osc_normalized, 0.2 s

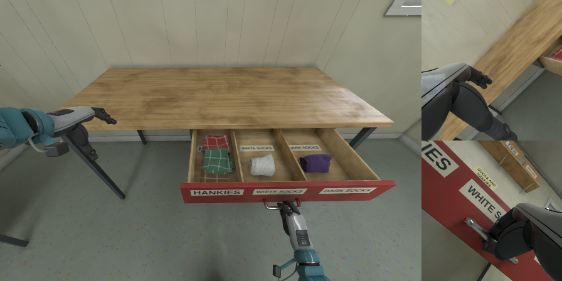R 432 -256 670, 87 1 -50, 50 1 87, 0, tips 15 42 123, 21 49 123, 4 47 122. L 518 302 932, 26 -3 -97, -96 8 -26, 96, tips 15 10 123, 21 -104 125, 4 -105 125. Base. Head 0 45. Camera 212 -1 1226, 71 0 -71, 0 -100 0

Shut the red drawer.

[0.065, 0.001, 0.000, 0.000, 0.000, 0.000, 1.00, 0.000, 0.000, 0.000, 0.000, 0.000, 0.000, 0.000, 0.000, 0.000, 0.000, 0.000, 0.000, 0.000, 0.000, 0.000, -1.00, 0.000, 0.000, 0.000, 0.000, 0.000, 0.000, 0.000, 0.000, 0.000, 0.000, 0.000, 0.000, 0.000, 0.000]
